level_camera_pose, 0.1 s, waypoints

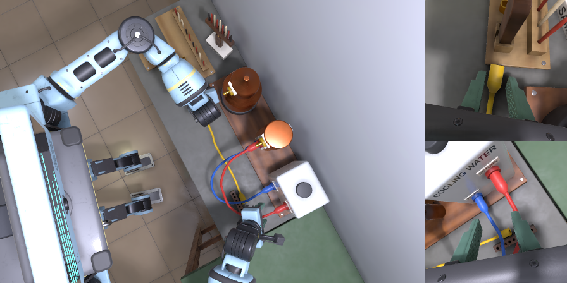R 156 1014 -170, 40 89 24, 14 20 -97, 44. L -60 1155 266, -19 81 55, 94 -1 34, 31. Camera 2004, 0 100 6, 100 0 0
R539754208540589524514520403044 L485789316481581555594499534031

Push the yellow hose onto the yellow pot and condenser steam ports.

R539753208541588524515519403044 L485791318481582554594499534031
